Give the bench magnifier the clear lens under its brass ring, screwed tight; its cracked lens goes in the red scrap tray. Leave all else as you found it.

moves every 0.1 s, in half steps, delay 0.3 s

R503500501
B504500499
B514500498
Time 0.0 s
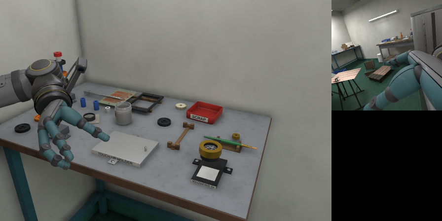C527 R472565344580544459465479409080t513490603i518589604m503590605e375569351

B528499495
B542499493
B553499491
B561499490
B564499489
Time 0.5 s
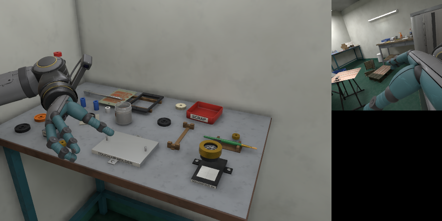C527 R474565350580544459464479409080t513490603i518589604m503590605e377569357

B564498489
B559498490
B552499491
B541500493
B528500495
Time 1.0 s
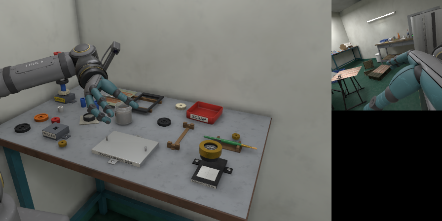C527 R482565380578544456461479410080t513490603i518589604m503590605e385569388

R500498496 B514499498
hold
hold
hold
hold
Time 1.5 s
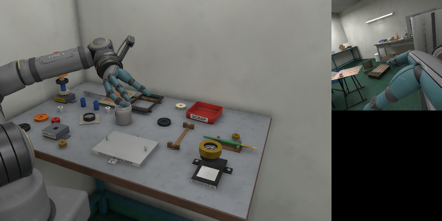C527 R487565394577544454459479411080t513490603i518589604m503590605e391569407

hold
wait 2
R505502501500500504500
R519510508502498515500e515494510
R541524517503494533500e537490522
R567538525506488552500e566484535
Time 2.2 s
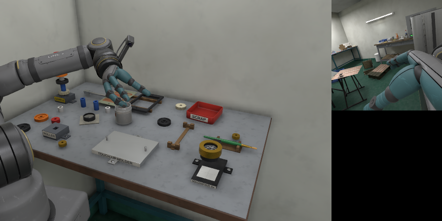C527 R487565393577544454459479411080t513490603i518589604m503590605e391569407

R592552533508482572500e593472542
R610558536514472585500e616466542
R624556535519462594500e634464536
R631548531523454593500e644460523
R631536524525446585500e645460508
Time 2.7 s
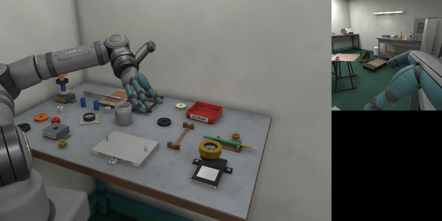C527 R498573398562568461474471408080t513490603i518589604m503590605e400567412

R626522515527442572500e637462495
R611510506526444559500e621466483
R591500499522450545500e599472478
R567494495518460529500e572478480
R542494496512474516500e543486486
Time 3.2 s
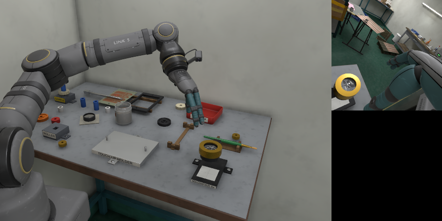C527 R523583405517598488522484404080t513490603i518589604m503590605e429559417

Re519492493
R507498500
hold
hold
hold
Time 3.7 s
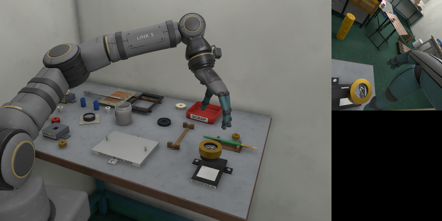C527 R534582404500600500545500411080t513490603i518589604m503590605e444555413

R499526498t500504501i500497501m500496500
R496554498i500495501m500495500
R496578498t500504501m500495500
R495582496t500506500i500495500m500495500
R496580498t500502500i500499500m500499500e485536514
R496574498t500512501i500493501m500496500e491534512
R500558500t500501500i500498500m500498500e493528509
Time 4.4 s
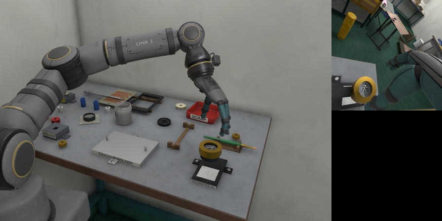C527 R533589404500600500545500411078t513493604i518584605m503585605e443557414

R500542500t500512501i500492501m500496500e496518505
R500524500t500497499i500502499m500499500e499510503
R500514500e498506501
Rt500494499e498504501
hold
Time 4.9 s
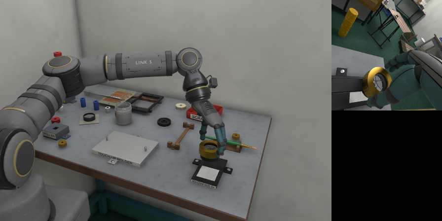C527 R533604404500600500545500411064t513502605i518578606m504581605e441563417

hold
hold
R500498500t500504500i500496500m500497500
R500496500501498502500t500509500i500490500m500492500
Rt500513500i500487500m500488500
Rt500512500i500487500m500488500
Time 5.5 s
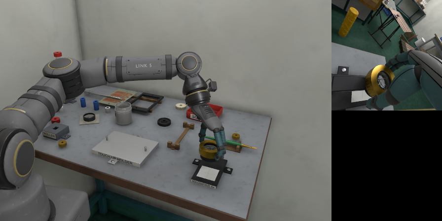C527 R533605404500600500545500411068t513499604i518580605m504580605e440564417

Rt499500500i500499500m500494500
R498500501500498500500t501516499i500490500m500497499
R498500501500490500500t502533493i499479497m500492498
R498500501500480500500t504545486i499471494m500487497
R500500500500466500500t503542487m500486497
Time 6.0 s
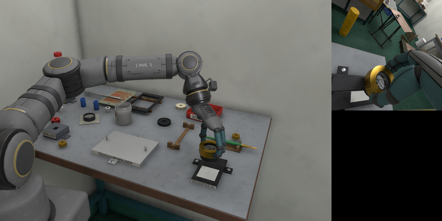C527 R533605404500600500546500411053t513506604i518572605m503571606e441563417

R500500500500450500500t503543485i500468492m501484496
R501500502500422500500t501543485
R502500503500396500500t499543485m502485497e448418475
R502498503500374500500
R501500502499372498500
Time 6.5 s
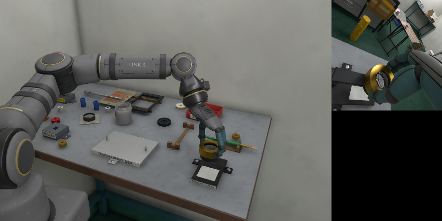C527 R532605404499600500563501423049t517509605i517572605m502570605e436561417

R501500502501406497500
R500498500501450497500e510434450
hold
hold
Rt507543485i497470493m500484496
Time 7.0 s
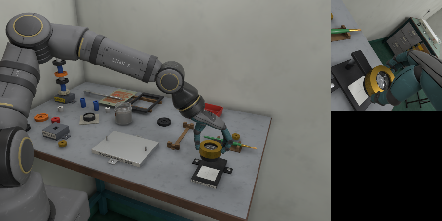C527 R533605404500600500600500490049t510509604i520571605m504571605e431537405

hold
Rt503524496i498484498m500492498
R500500500t499500500i501500500m501500500
R500492500507498500500t499499500i501501500m500501500
R501480497519500500500t499499500i501501500m500501500
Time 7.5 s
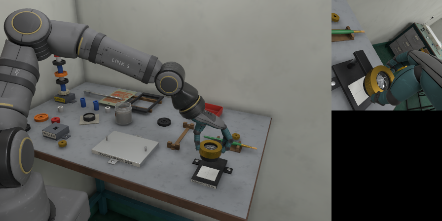C527 R533605404500600500600500494050t511509604i518571605m504571605e431535403

R499470494531500498500t500499500i501501500m500502500
R493466492540500497500t500498500i501502500m500502500
R485474495543500498500t501492499i500508500m500508500
R477488497546500498500t502492499i499509500m500509500
R478502502537500499500t502495500i498505500m500506500
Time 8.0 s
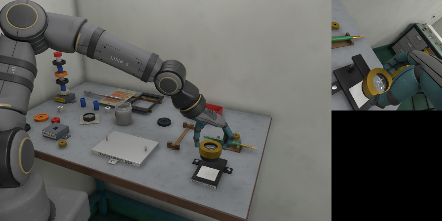C527 R532602404501599512600500494055t510505604i520573605m504574605e432530399

R484514505523500500500i498500500m499500500
R488518523509506499500t501501501i499497500m499497500
R489514551503516501500
R472510566500524500500m500498500
R452508564499528503500m500496501
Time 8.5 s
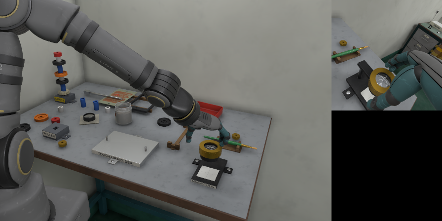C527 R529600404502593537600500494070t512498604i518581605m504581605e435517378

R438506537499530503500m499494501
R438504505499530503500
R454504474499532503500m498491501
R479504450502532503500
R509504441502532503500m497493501
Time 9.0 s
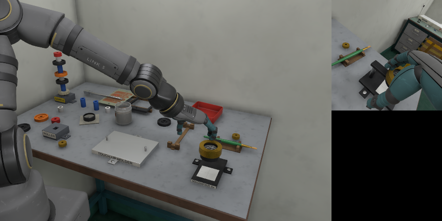C527 R522601414510593536597499476069t512499605i518579605m506584604e423524391

R537504445500532504500
R557504466499532503500
R568504492499532503500m496499501
R566504524499532503500m496503501
R556506555501532502500m498507502
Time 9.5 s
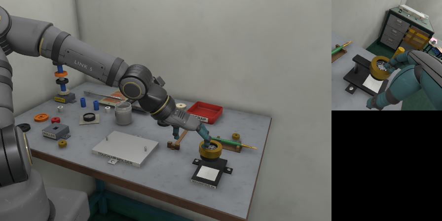C527 R521601404518592534590499455064t512499605i518579605m505574605e414532398

R534508575501532502500m499507502
R505508586501532502500m500505501e497598549
R477508574501532502500m500502501
R459508555501532502500m501499501
R447508525501532502500m500495501
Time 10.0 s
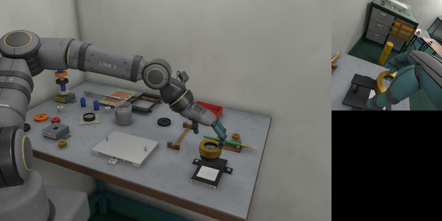C527 R532600411525593529577499436067t512499605i518579605m501580605e421547411

R445506491501532502500m499492501
R460506461501532502500m497492500
R482506439502532503500m497494500
R510506436502534503500
R536506443502534503500
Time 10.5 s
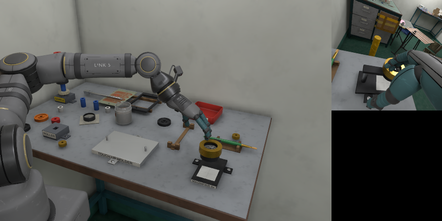C527 R524600418531593522561499420068t512499605i518579605m505581606e415561416

R558506465501534502500m496499501
R572506492501534502500m496503501e597526514
R574506523500532500500m497506501
R565506554501532502500m499506501
R542508570500532500500m499504501
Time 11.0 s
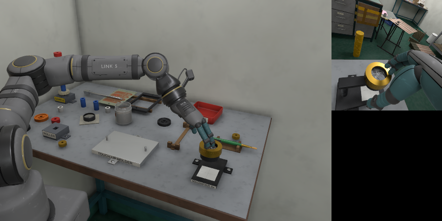C527 R528600407534593515541500409064t512499605i518579605m503573604e420563417

R515508575503532501500
R486508562502532499500m500498502
R459506541502530499500m501494502
R446506511502532499500m499492501
R444506480503532501500m498493501
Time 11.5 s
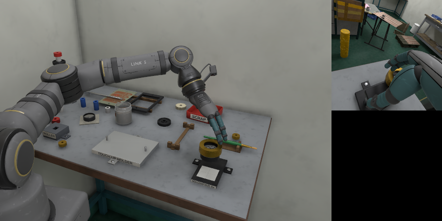C527 R538600417537593506518499402070t512499605i518579605m502586605e438568418

R458506453503534501500m497494500e479508503
R478506436503534501500e497510502
R507506435501534502500
R536506443501534502500m496500501
R550500458501528506500m496504501
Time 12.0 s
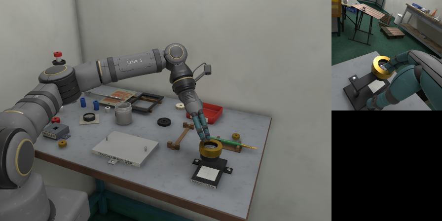C527 R529600415538593498496500400066t512499605i518579605m505577605e437569418

R548490476504518519500m498507502
R528488485507508531500m499506501
R501492483509502539500m499506501
R485506483510500540500m502502500
R483522487511500542500m503500499
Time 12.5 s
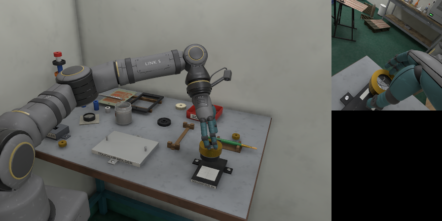C527 R535599406530595493477500403066t512499605i518579605m501577606e448568416

R490530495508500537500
R496528498
R500520500
R500510500501500502500
hold
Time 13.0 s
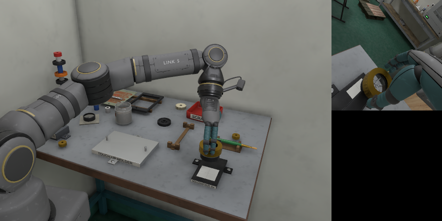C527 R533602404502600499477500403067t512499605i518579605m503579605e459564410

hold
hold
Rt500504500i500494500m500494500
Rt500510500i500489500m500489500
Rt500510500i500495500m500495500
Rt500504500i499500500m500495500
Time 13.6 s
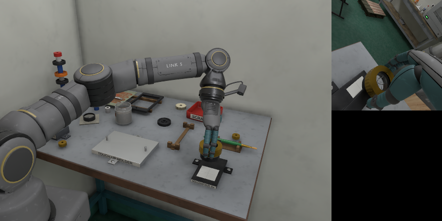C527 R533604404500600500477500403067t512499605i518579605m504579605e461565409

Rt500505500i499495500m500497500
R500498500500496500500t501522498i499482499m500491499
R498500501500478500500t503537491i499473495m500486497
R498500501500454500500t503542488i499471493m500485496e448500526
R499498503500418500500t503543486i499470492m501484496
R499498503500388500500
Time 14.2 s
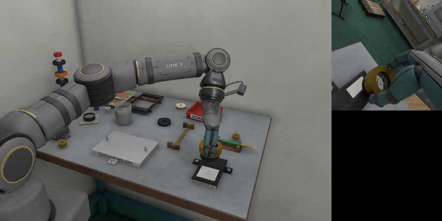C527 R533604404500600500478500403052t513506605i518571605m503571605e461565409

R498496501500368500500t502541487i500470493e372462528
R498496501500358500500t501535491i500475495m502487497
R498496501499356498500t500527495i500480497m501489498
R498496501499356498500t500518497i499486498m501492499e429382456
R499498498499358498500t501512499i499490499m501494500
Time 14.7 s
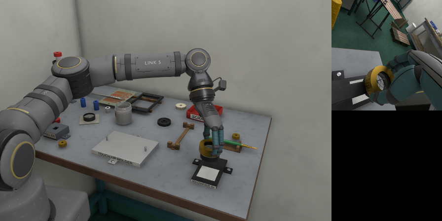C527 R533604404499600501535501406050t513508605i517571605m502570605e444562416

R499500498500358500500t501509500i499492500m501495500
R498502497500360500500t501508500i499493500
R497498499502366499500t501515499i499489499m500494499
R498492501502402496500t501528496i499480497m500490498
Rt501541488i499471493m500484496
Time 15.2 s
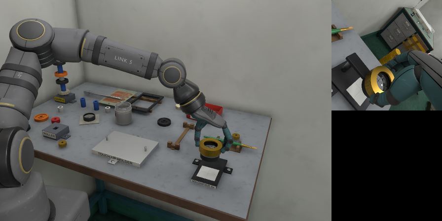C527 R533604404499600500599501483052t512506604i518571605m503571605e431536405

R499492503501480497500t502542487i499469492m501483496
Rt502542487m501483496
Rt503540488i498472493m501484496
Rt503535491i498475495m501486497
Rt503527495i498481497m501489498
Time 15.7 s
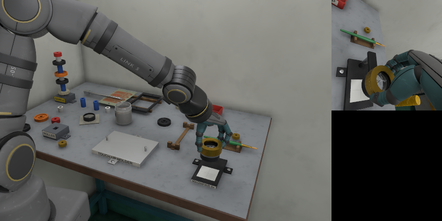C527 R533603404500600500589500545050t512508605i519570605m503570605e443519378

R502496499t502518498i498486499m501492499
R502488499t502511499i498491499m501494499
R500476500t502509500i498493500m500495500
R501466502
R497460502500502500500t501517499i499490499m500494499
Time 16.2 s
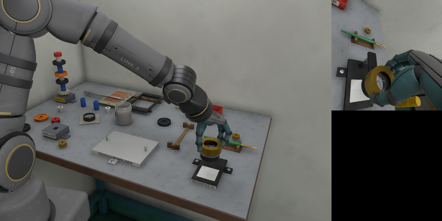C527 R533603404500600500589500545051t512506604i519570605m503570605e443519378

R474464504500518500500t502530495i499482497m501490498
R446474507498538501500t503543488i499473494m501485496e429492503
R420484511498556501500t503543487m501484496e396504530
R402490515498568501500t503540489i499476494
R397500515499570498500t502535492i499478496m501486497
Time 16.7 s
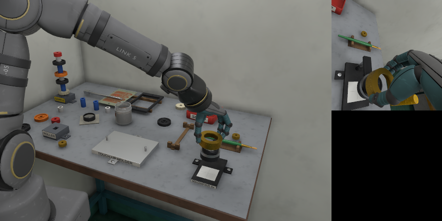C527 R531596404500600500591500540050t513506605i518568605m503570606e439517377

R404528516501562497500t501527495i499484497m501489497
R426564509501550497500t500519497i500489498m500491498
R454596505500534500500t500514499i500492499m500493499
R478614502498522501500t499511499i500495499m500494499
R491620501498514501500t499509500i499496500m501495499
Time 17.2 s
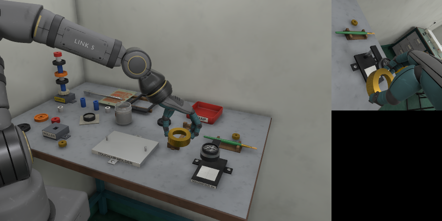C527 R511598407500600500600500496050t513507605i518568605m504570605e414524389

R495610499500510500500t500514499i499494500m501494499
R497580499t501522498i499489499m501491499
R499546498t502533494i500481497m500487498
R500520500t503538491i500478495m500485496
Rt503536491
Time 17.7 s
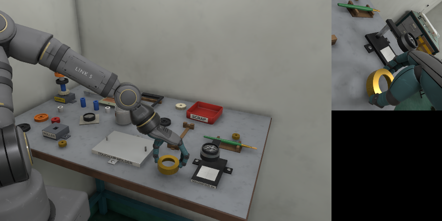C527 R506621407500600500598500481051t512506604i518568605m504570605e412534400

Rt502534493i499481496m500487497
Rt502531494i498483497
Rt502527496i498486498m501490499
R501500502500500500500t501520498i499491499m501492499
hold
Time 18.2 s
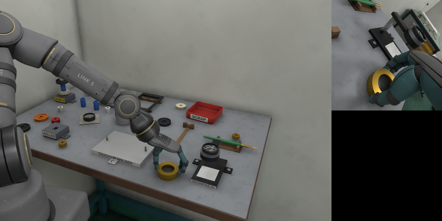C527 R506625407501600500598500481049t512506605i518567605m503570605e414535402

Ri500490499
R502500499t501520498
R501500502
hold
R501500502
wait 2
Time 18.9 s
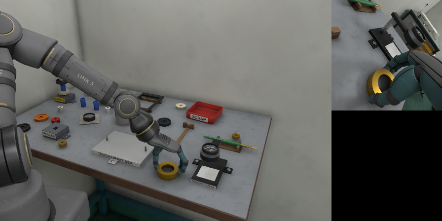C527 R506625407501600500598499481050t512506605i518567605m504570605e414536402

R502502499t501511500i500494500m500495500
Rt500501500i500499500m500499500
R501504497499500503500t500499500i500501500m500501500
R502502499t500499500i500502500m500502500
R502490499t500499500i500502500m500502500
R500476500t500498500i500503500m500503500
R500462500t500493500i500510500m500508500
R500450500502500499500t500491500i500513500m500511500
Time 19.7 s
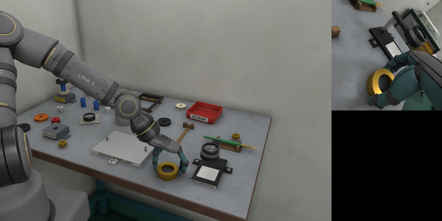C527 R506625407500600500598500481055t512503605i518569605m504571605e414536402

R504430500506506499500t500495500
R505410497512514497500m500504500
R509398492522528494500i499501500
R516398488533540489500
R526426482541552482500
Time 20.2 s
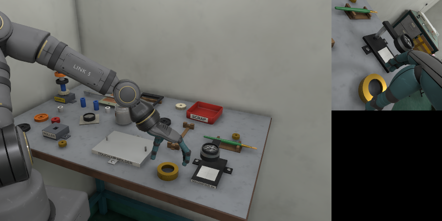C527 R506615407500600502598500479075t512495605i518583606m503583605e411534399

R533456478545560478500
R537486476545564473500
R538498477544564469500
R536506478541564464500
R534506479536564459500
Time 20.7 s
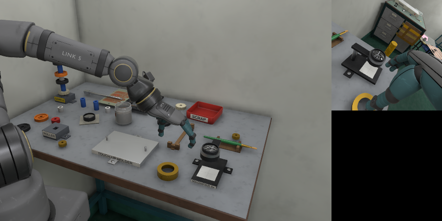C527 R511598404515595525586500448075t512495605i517583606m503583605e405534397

R533500480532566455500
R532492483527562456500
R522492489520544467500
R513494494
hold
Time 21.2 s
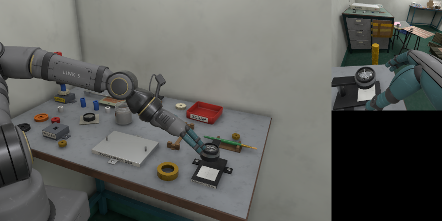C527 R520598400555577533552500415075t512495605i517583606m503583605e401551407

hold
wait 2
Ri500501500m500495499
Rt500498499i498503499m500477494
Rt500495499i496504499m501459476
Rt501494499i496505499m502462463
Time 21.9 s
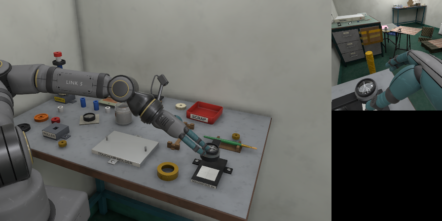C527 R522597399568568530540501408075t512495605i517583606m503583605e400564412

Rm502478466
Rm501494483
Rm500498494
Rm500500496
R504502502t500502501i500497501m500500497
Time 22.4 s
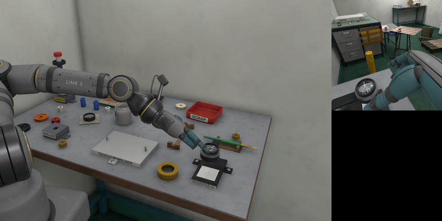C527 R522597399567568530540501408060t513490603i513588604m505537567e400564412

R520516509t500508501i500492501
R537532515t500512501i500489501
R546540519t500508502i500494501
R543536516t500514503i500487501m500500498
R532526514t500499500i500503499m500500499
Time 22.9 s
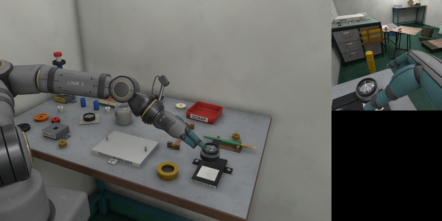C527 R524598400568568529540500408053t513493604i513581606m505537563e401564412

R524518509t500501498i500503498
R516512507m500500501
R509508504t499498499i499500499
Rt500504500i500492500
R503502501t500501500i500498500
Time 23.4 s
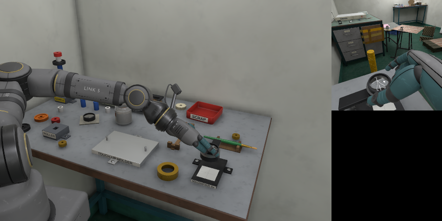C527 R531604403568568529539500408041t513503605i513577606m505537562e409567416

hold
Ri500503500
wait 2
Rt500504500i500493500
Rt500510500i500488500
Rt500511500i500488500
Rt500509500i500495500
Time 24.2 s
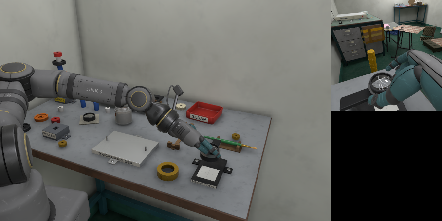C527 R532605403567568530540501408040t513504605i513575605m505537562e410567416

Rt500504499i500493499
Rt501520496i502477494m500500498
Rt503534489i505464486m500500497
Rt504539486i506462483
R501494502t503537487i506463485m500500497
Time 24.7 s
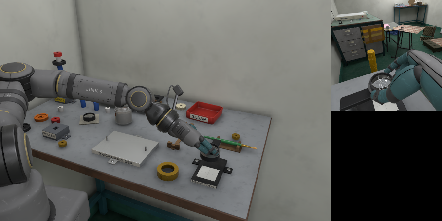C527 R532605403568568530540500408026t513512605i513565605m505537562e410567416

R500484500t503538486i506462483
R501470502t502532490i505467488m500500497
R500460500t501524494i503474492
R504456519499492498500t501516497i502482496m500500497
R508456551500476500500t500507499i502491499
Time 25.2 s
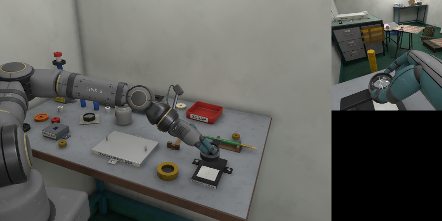C527 R532604403567568529540500408023t513514604i512563605m505537558e410567416

R512464586500464500500t500504500i502495500m500500498e503456489
R515476610500460500500t500504500m500501499
R517488621499462498500t500507499i501493499m500501500
R518496627500466500500t500512498i501489498
R516498628500468500500t501518497i502484496
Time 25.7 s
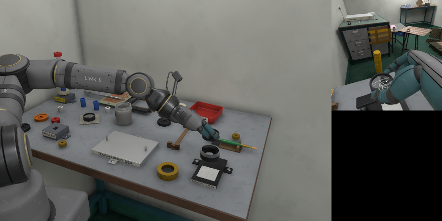C527 R533596410564568536549500413026t513511605i513563605m505537555e410560414

R516500628500468500500t502524495i503477494m500500499
R516500628500468500500t502527494i503475492
R516500628500468500500t503530492i503472490
R516500628502468499500t504532491i503470489m500500499
R516500628503468501500i502471489
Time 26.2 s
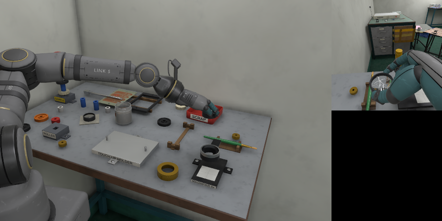C527 R536595437553568551569499428025t512512604i514562605m505538554e415558415

R516502628503466501500t504529492i503473490
R518504627500466500500t502523495i504478494e567518506
R517518621500466500500t501518497i501482496e571528506
R514540613500466500500t501516497i500485496
R513568592501468502500t501513498i501487497
